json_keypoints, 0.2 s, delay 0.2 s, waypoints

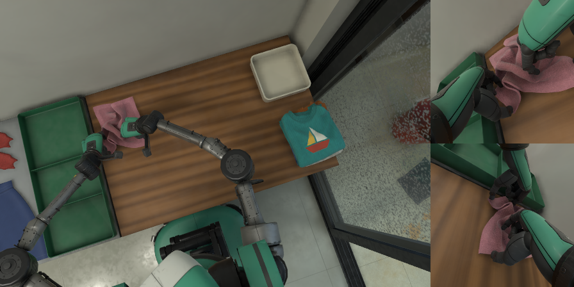R 610 75 21, 0 2 -100, 35 94 2, 36, tips 15 12 124, 15 81 125, 6 44 74, -10 41 66, -22 39 60. L 615 196 19, 3 -1 -100, -100 1 -3, 30, tips 15 -15 124, 15 -78 124, 6 -43 75, -10 -40 66, -21 -39 60. Base. Camera 301 -155 1164, 16 -5 -99, -32 -95 0
{"right": {"points": [610.1, 72.1, 141.0, 600.4, 48.7, 20.4, 619.9, 100.9, 21.6], "thumb": [15.1, 11.9, 124.2], "index": [14.9, 81.4, 125.4], "middle": [6.5, 43.7, 73.9], "ring": [-10.0, 40.5, 65.5], "little": [-21.6, 39.2, 59.5]}, "left": {"points": [611.8, 198.0, 138.7, 589.8, 196.7, 18.1, 640.1, 196.3, 19.5], "thumb": [15.2, -15.3, 124.4], "index": [15.2, -78.0, 124.4], "middle": [6.1, -43.4, 74.5], "ring": [-9.6, -40.3, 65.8], "little": [-21.4, -39.1, 59.9]}, "base": [0.0, 0.0, 0.000]}

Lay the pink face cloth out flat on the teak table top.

{"right": {"points": [605.8, 74.1, 147.6, 595.6, 50.5, 27.1, 616.0, 102.8, 28.2], "thumb": [14.1, 10.8, 124.3], "index": [15.1, 81.4, 125.5], "middle": [6.5, 43.8, 73.5], "ring": [-10.1, 40.5, 65.4], "little": [-21.3, 39.1, 59.7]}, "left": {"points": [612.2, 197.8, 135.0, 589.2, 197.0, 14.7, 639.0, 195.9, 15.5], "thumb": [14.8, -15.1, 124.5], "index": [15.5, -77.1, 124.5], "middle": [6.1, -43.2, 73.3], "ring": [-9.7, -40.4, 65.2], "little": [-21.3, -39.1, 59.5]}, "base": [0.0, -0.8, 0.000]}
